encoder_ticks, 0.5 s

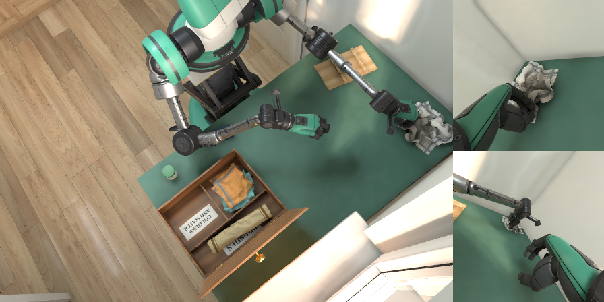R joints 58 20 -46 107 43 -63 10, 546 82 942, 25 28 -93, 59 71 38, 33, tips 15 23 124, 24 71 126, 6 71 126, -10 40 66, -21 39 60. L joints 61 22 -23 60 -4 -83 60, 697 389 819, 4 7 -100, -57 -82 -8, 0, tips 16 -43 122, 24 -57 125, 6 -56 124, -10 -43 56, -22 -41 51. Torso joints 194. Base. Camera 868 -358 2203, -34 11 -93, 58 80 -12
2707,2272,1522,3265,2534,1335,2161,33,15,23,124,24,71,126,6,71,126,-10,40,66,-21,39,60,2744,2304,1785,2728,2003,1103,2733,0,16,-43,122,24,-57,125,6,-56,124,-10,-43,56,-22,-41,51,194,0,0,2048

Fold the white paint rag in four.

2707,2273,1522,3265,2535,1335,2160,33,15,22,124,24,71,126,6,71,126,-10,40,66,-21,39,60,2663,2355,1799,2935,2043,1058,2668,0,17,-53,118,22,-51,123,5,-52,121,-10,-43,56,-22,-41,51,194,0,0,2048
